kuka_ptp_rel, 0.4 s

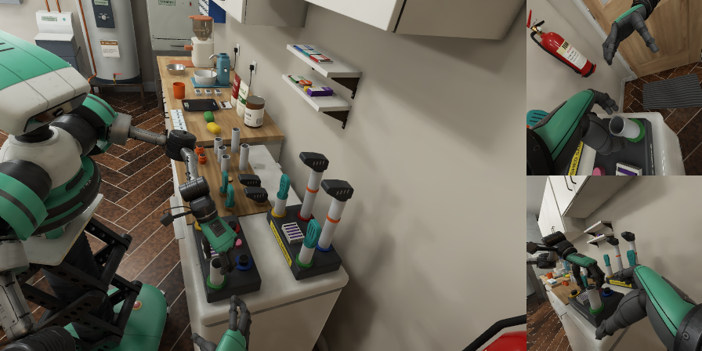R joints 47 42 -19 50 128 -95 -38, 516 -286 178, -35 82 -45, 71 55 45, 96, tips 15 -12 123, 21 106 124, 4 106 125, -13 107 122, -28 104 102. L joints 77 14 -73 93 51 -73 36, 494 -116 158, 1 1 -100, -77 64 0, 53, tips 15 -12 124, 24 -79 125, 6 -81 125, -10 -42 59, -22 -41 53. Torso joints 296. Base. Camera 551 -627 857, 6 80 -60, 99 2 12

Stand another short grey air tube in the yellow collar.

R: PTP_REL {A1 -0.20, A2 0.20, A3 0.13, A4 0.71, A5 0.12, A6 0.24, A7 0.37}
L: PTP_REL {A1 2.34, A2 12.13, A3 4.26, A4 11.10, A5 6.64, A6 -3.78, A7 -1.14}
L: GRIP(63.2)
L: SET_thumb({thumb_x 0.0, thumb_y -1.0, thumb_z 0.0})
L: SET_ring({ring_x 0.1, ring_y -0.4, ring_z 0.6})
L: SET_little({little_x -0.4, little_y 0.1, little_z 4.2})
SET_torso({t1 -1.3})
